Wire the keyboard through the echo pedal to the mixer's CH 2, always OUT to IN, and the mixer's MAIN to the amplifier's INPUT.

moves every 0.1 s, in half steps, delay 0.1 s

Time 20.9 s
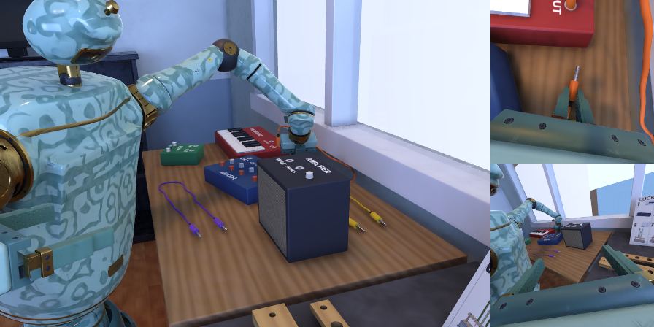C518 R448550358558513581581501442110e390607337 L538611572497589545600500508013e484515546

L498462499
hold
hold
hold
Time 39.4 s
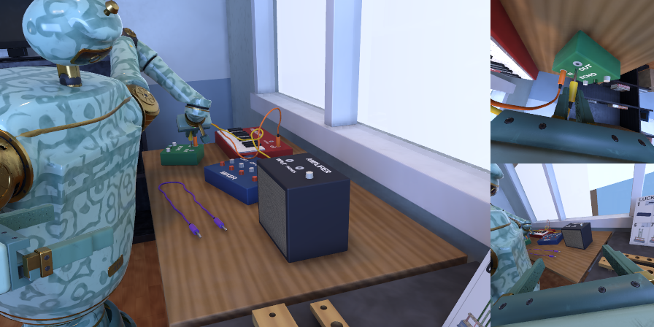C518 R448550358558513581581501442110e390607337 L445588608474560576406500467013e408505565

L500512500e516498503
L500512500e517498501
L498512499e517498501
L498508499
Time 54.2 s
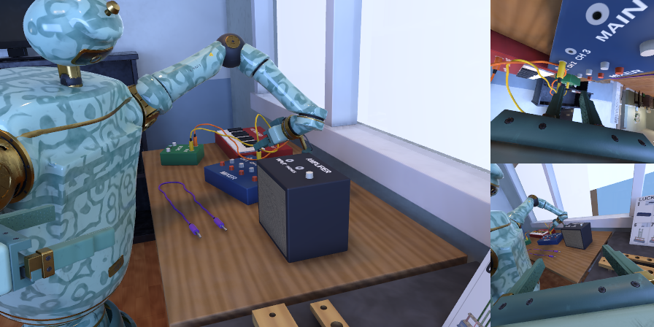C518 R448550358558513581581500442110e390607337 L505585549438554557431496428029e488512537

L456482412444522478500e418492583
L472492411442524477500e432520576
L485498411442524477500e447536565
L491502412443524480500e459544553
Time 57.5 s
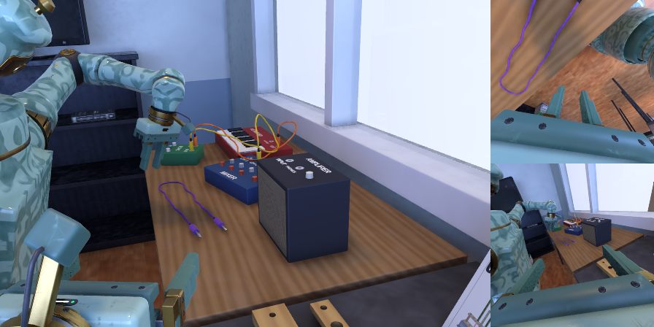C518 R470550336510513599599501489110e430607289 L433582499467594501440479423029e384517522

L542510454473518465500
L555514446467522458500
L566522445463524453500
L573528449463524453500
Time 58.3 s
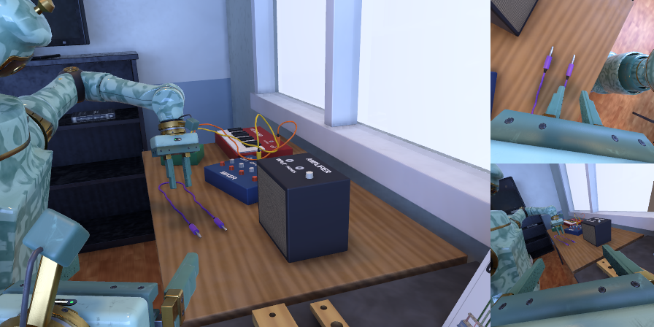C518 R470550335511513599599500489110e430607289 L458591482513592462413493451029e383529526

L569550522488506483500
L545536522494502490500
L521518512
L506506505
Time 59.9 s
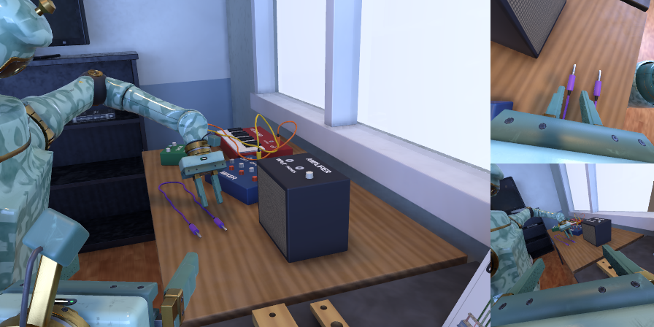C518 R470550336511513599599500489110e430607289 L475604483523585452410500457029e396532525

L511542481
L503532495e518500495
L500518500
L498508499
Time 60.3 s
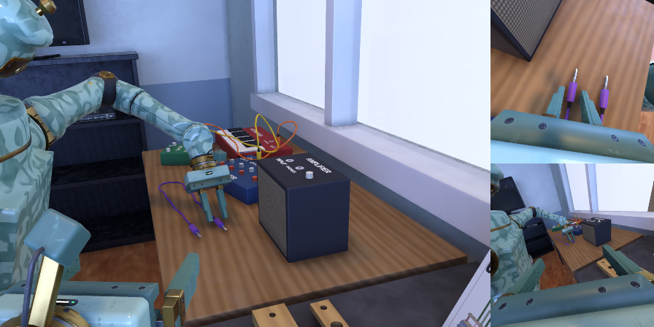C518 R470550336511513599599501489110e430607289 L478611479523585452410500457029e403532523

hold
L499500502
hold
L500498500500500500470
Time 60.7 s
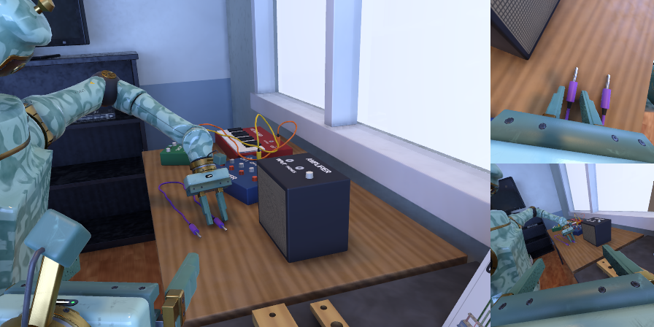C518 R470550336510513599599501489110e429607289 L478613479523585453410500457029e404532523

hold
hold
hold
L498496499
L500482500
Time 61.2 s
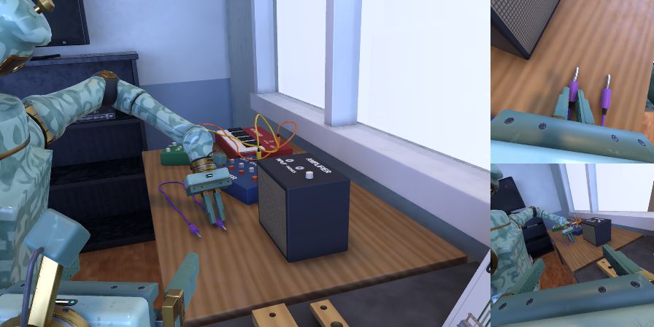C518 R470550336511513599599501489110e430607289 L478613479523585452410500457013e404532523

L500464500
L500448500
L498444499
L498462499
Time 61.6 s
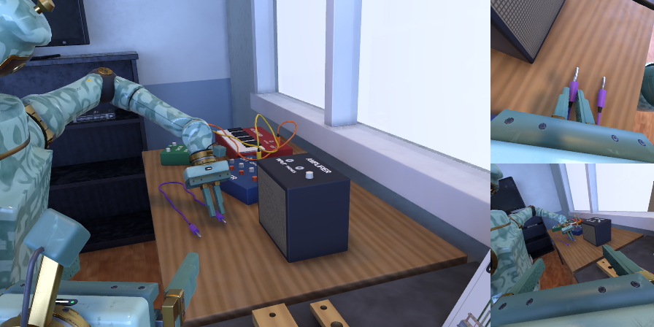C518 R470550336511513599599500489110e430607289 L478607479523585453410500457013e402529523

hold
L500498500
hold
L500496500
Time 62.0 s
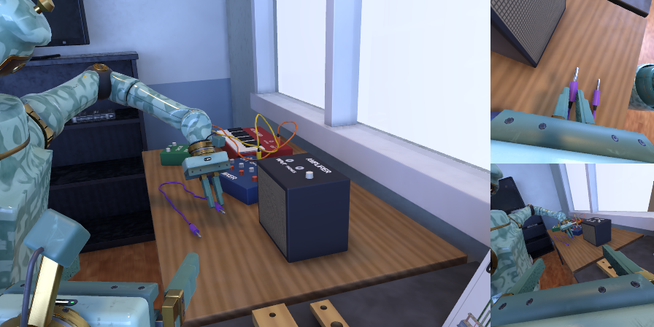C518 R470550336511513599599501489110e429607289 L478602479523585452410500457013e400528523

L508480511508506497500
L518456527517514493500
L533436547530524488500
L547426565539532483500
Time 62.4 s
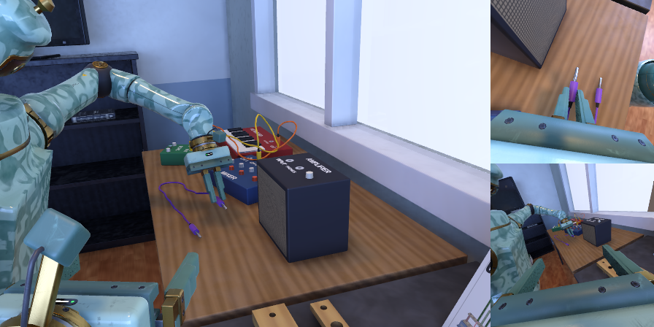C518 R470550336511513599599501489110e430607289 L480598481523587456408505461013e401525522

L559432577546538482500
L564444584549540481500
L566458585552540480500
L564468584552540479500e529482481
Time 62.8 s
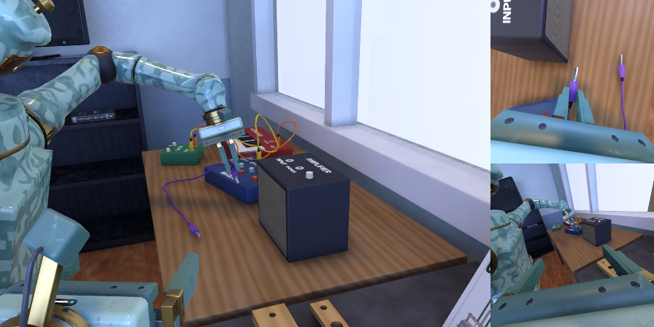C518 R470550336511513599599500489110e429607289 L491584496526594478404524490013e406516518

L563478581552540479500
L562484579551540478500
L558492572551540478500
L554498568552542479500
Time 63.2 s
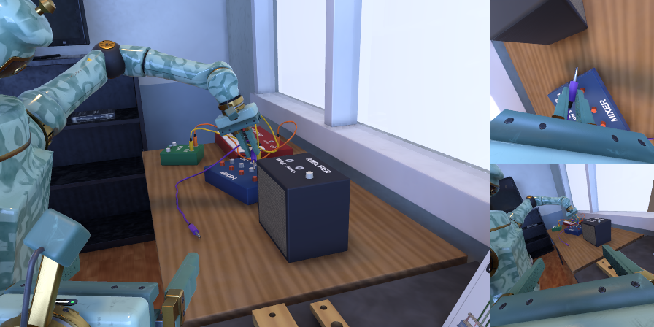C518 R470550336511513599599500489110e430607289 L504579513537593503411535528013e412513514

L552502563552542479500
L548504556551542478500
L543510549551542478500
L538512545551540478500e501528512
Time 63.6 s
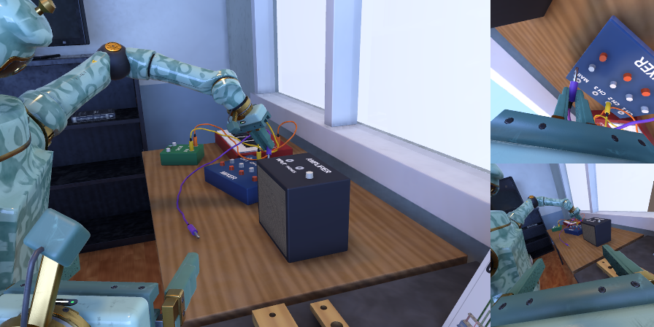C518 R470550335511513599599500489110e430607289 L515579526554581521430530564013e415515514

L536514537551540478500
L532516531550542479500
L522516519542536482500
L512514512528526487500
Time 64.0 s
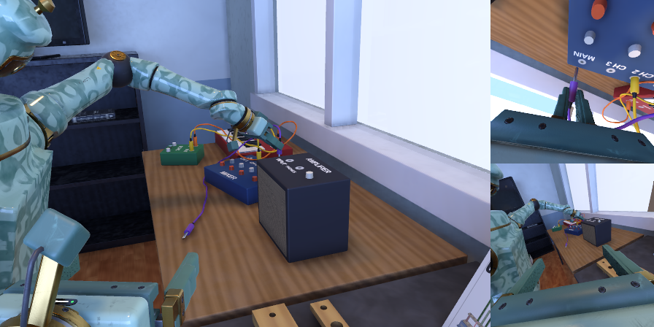C518 R470550336511513599599501489110e430607289 L523582534573562529456511589013e416520516

L506508505517514493500
L501502503
hold
hold
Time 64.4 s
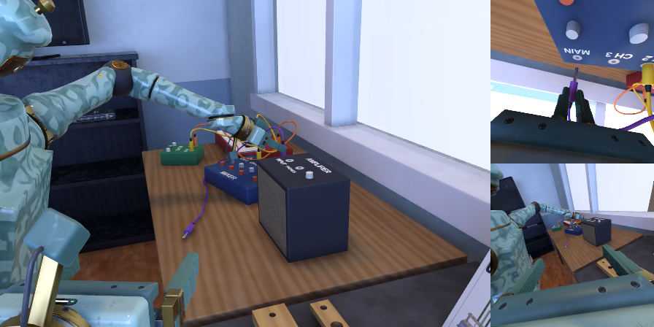C518 R470550336511513599599501489110e430607289 L525584536580554528467500594013e414525518

L504510497501500498500
L506522496
L504522497
L501514498
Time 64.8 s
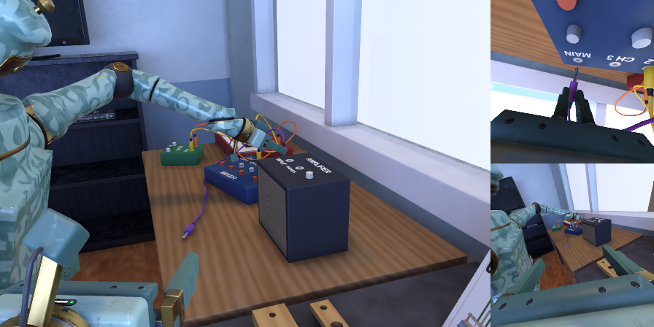C518 R470550336511513599599500489110e430607289 L526586535580553528467500594013e415528518

L498512499
L498512499
L498512499
L498512499
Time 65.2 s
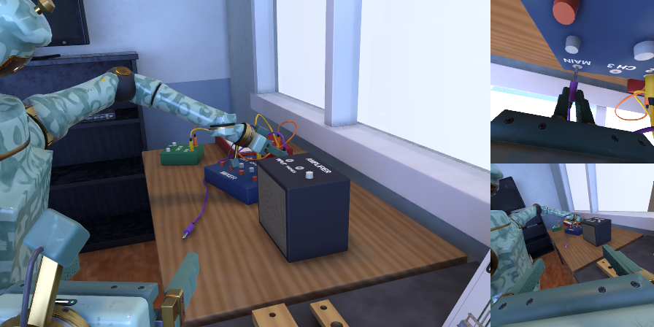C518 R470550336511513599599500489110e430607289 L526589535580553528467500594013e416530518

L500512500
hold
hold
hold
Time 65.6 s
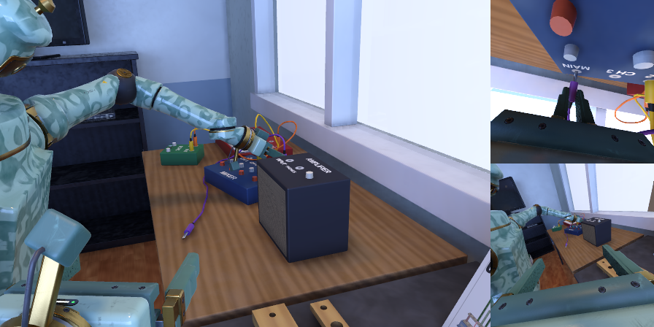C518 R470550336511513599599501489110e430607289 L526591535580553528467500594013e416531518

L500508500
L498518499
L498526499
L498534499
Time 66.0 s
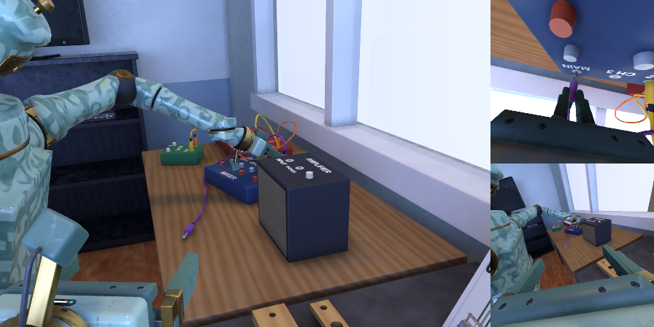C518 R470550335511513599599500489110e430607289 L526592535580552529467500594013e416532518

L500536500499500502500
L500538500
L502538501
L502532501
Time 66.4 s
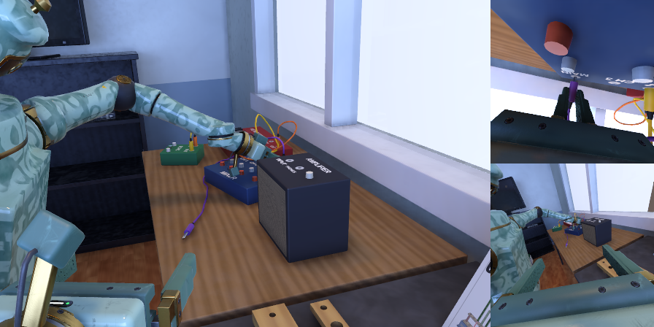C518 R469550335510513599599500489110e430607289 L525594535582550529467500594014e415536519

hold
hold
L500520500
L498520499
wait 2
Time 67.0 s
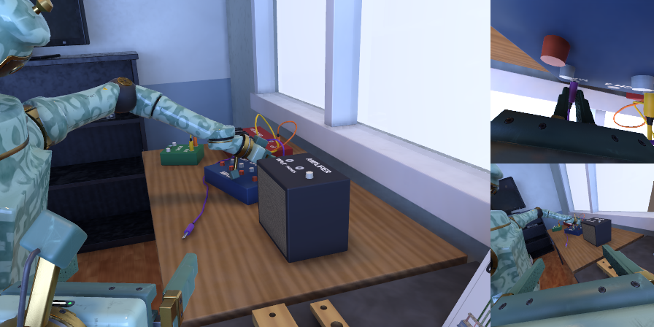C518 R470550335511513599599500489110e430607289 L525596535581550529467500594013e415537519

hold
L499506497
L499498497499502502500
L497496496
hold
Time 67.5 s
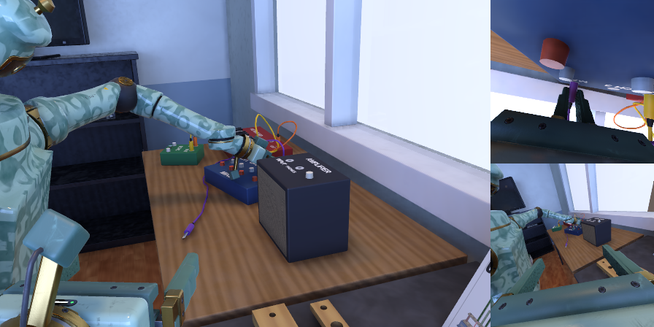C518 R470550336511513599599501489110e430607289 L525597535581551528467500594013e415536519

hold
hold
L497498496500500500516
hold
hold
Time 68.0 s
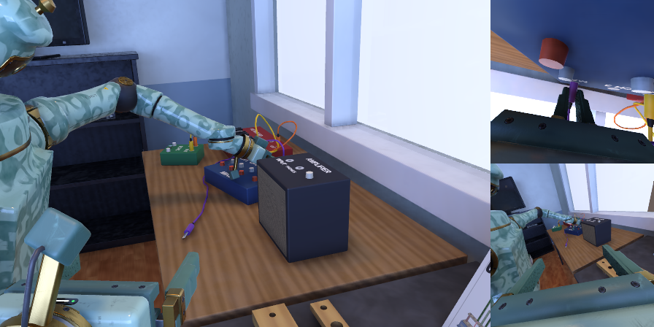C518 R470550336511513599599500489110e430607289 L525597535581551528467500594025e415536519

L499500502
L497500501
L487490496
L476478491
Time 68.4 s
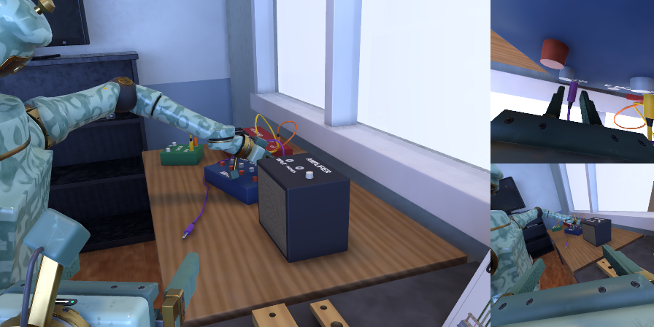C518 R470550336511513599599501489110e430607289 L525597535581551528467500594029e415536519

L460464485
L448452479497500501500
L440432467493496505500e438460514
L438418457489490510500
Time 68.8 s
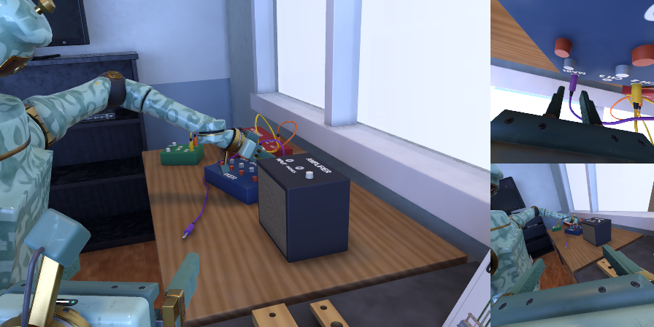C518 R470550336510513599599501489110e430607289 L517590532581552528467501594029e406532522

L434416444481486516500
L426426436476484522500
L417442427469480527500
L412458420465476532500
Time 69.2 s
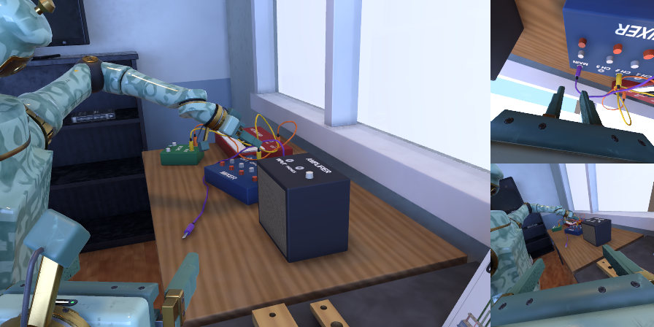C518 R470550335510513599599500489110e430607289 L503573521573562528458508591029e395521523

L412480416459472536500e485466489
L414502415454468540500e498474490
L421524420453468542500e511484492
L429538426453468542500
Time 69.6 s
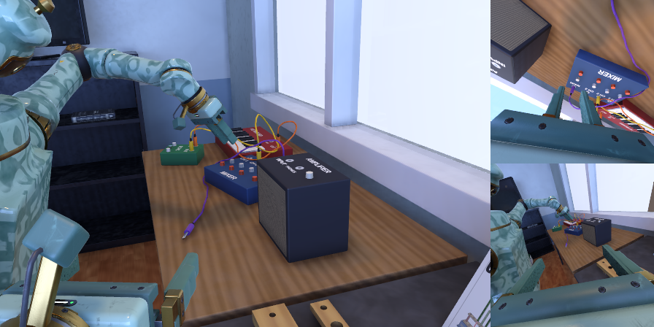C518 R470550335510513599599500489110e430607289 L485569505551584519439520577029e390514521

L436550434453468542500
L441560438453466542500
L449568445452466541500
L454574449452468541500
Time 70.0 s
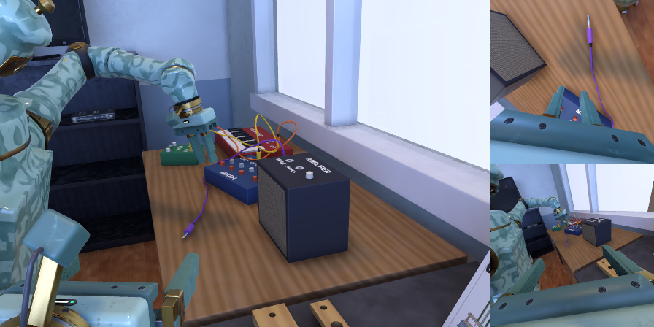C518 R470550335511513599599500489110e430607289 L472579491522598498418520553029e393514520

L459582456452468541500
L465582461454468540500e525554512
L474568472463474531500
L482550482474482521500
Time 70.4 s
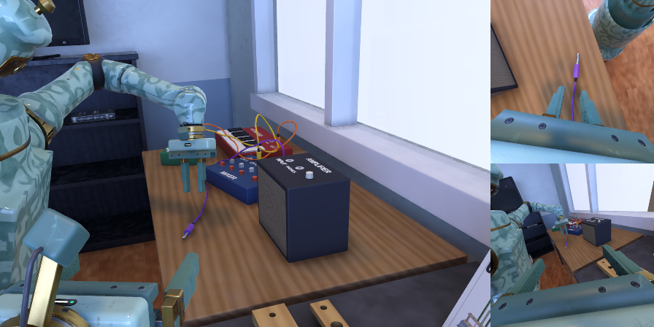C518 R470550335511513599599500489110e430607289 L463595481497594467404507527029e399522522

L491526491486490511500
hold
hold
hold
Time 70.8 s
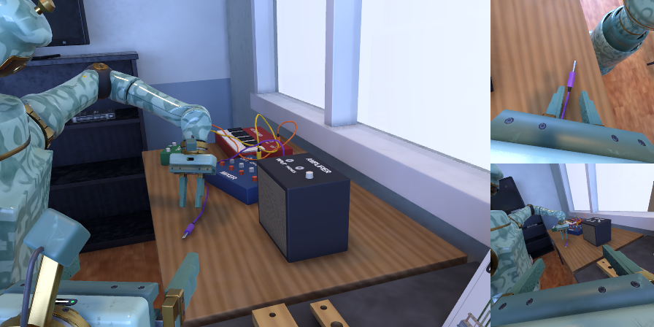C518 R470550336511513599599501489110e430607289 L461602479491589455402500518029e400527523

L500508487
L498520472
L497534465
L498544468
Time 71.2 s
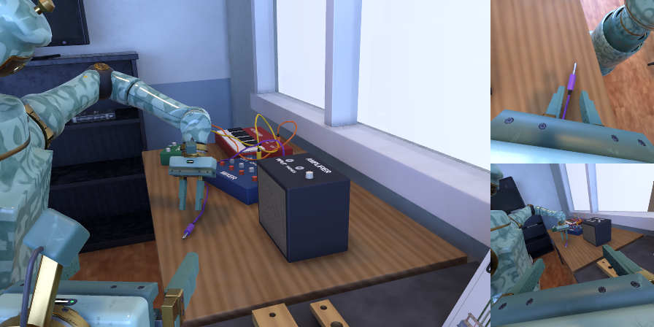C518 R470550336511513599599500489110e430607289 L461603477492589455402500519029e402527523

L496542480
L497532492
L500518500
L500508500
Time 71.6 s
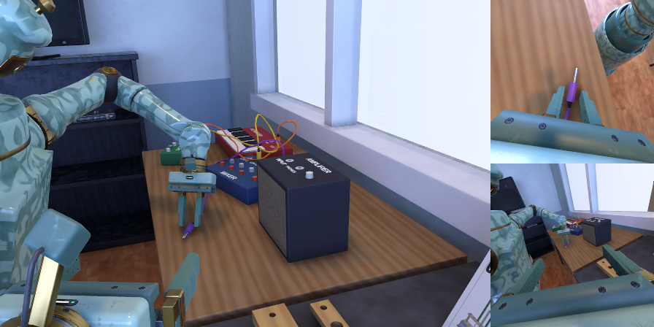C518 R470550336511513599599501489110e430607289 L461612472491589455402500519029e406530522

hold
hold
L499500502501500498470
hold
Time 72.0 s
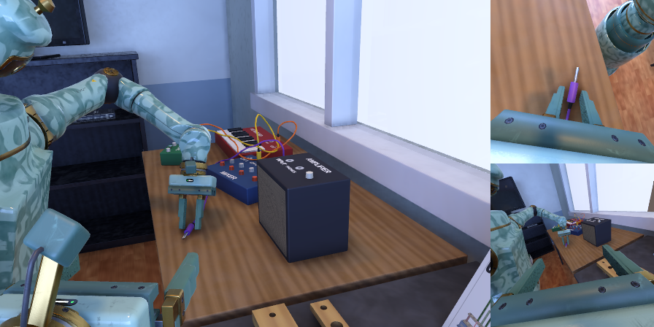C518 R470550336511513599599500489110e430607289 L461613472491589455402500519029e406530522

hold
hold
L500496500
L500482500
L498464499
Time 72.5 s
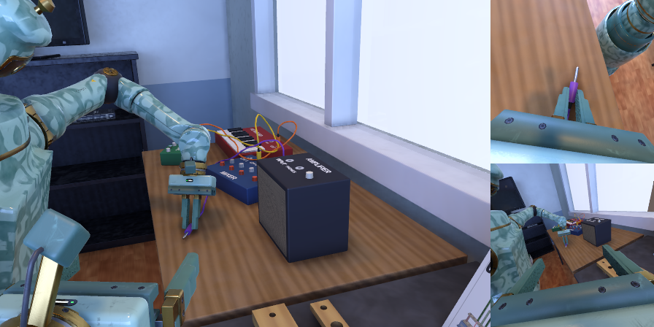C518 R470550336511513599599501489110e430607289 L461613472492589455402500519013e406530522

L498448499
L500444500
L501460498
hold
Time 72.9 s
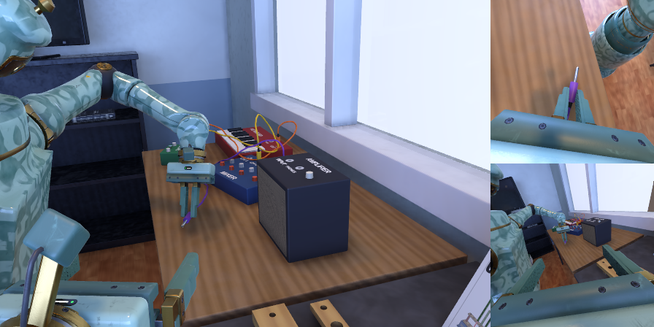C518 R470550336510513599599500489110e430607289 L461605472492589456402501518013e403527522

hold
hold
L494474513501502498500
L488444525504504495500e461494508
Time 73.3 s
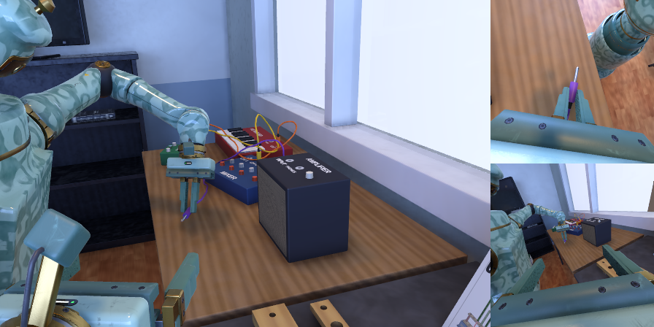C518 R470550336511513599599501489110e430607289 L461602472492589455402500519013e403526522

L482416538506506492500e446486507
L480402546506508492500e442484505
L483392549507510490500
L485392550510512489500
